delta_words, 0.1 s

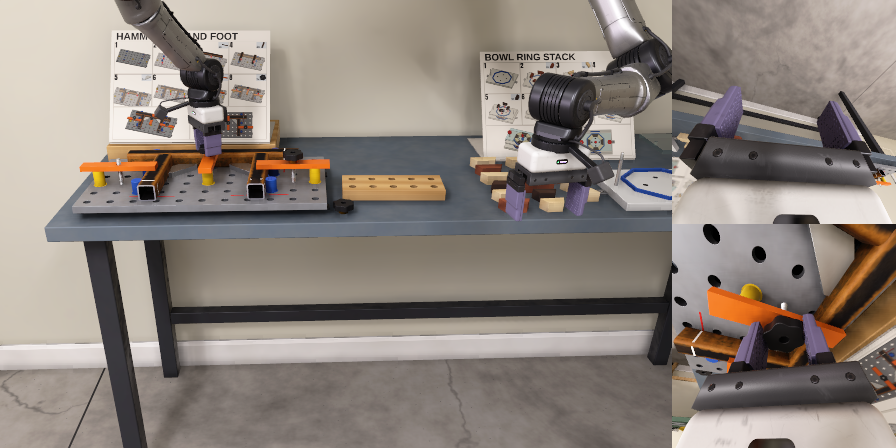R -301 487 1423, 0 100 0, -55 0 83, 45. L 334 414 918, 0 100 0, -98 0 -20, 94. Base. Camera 593, 0 44 90, 100 0 0

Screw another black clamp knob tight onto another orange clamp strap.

R right 0 cw 11 close 10 B500500500
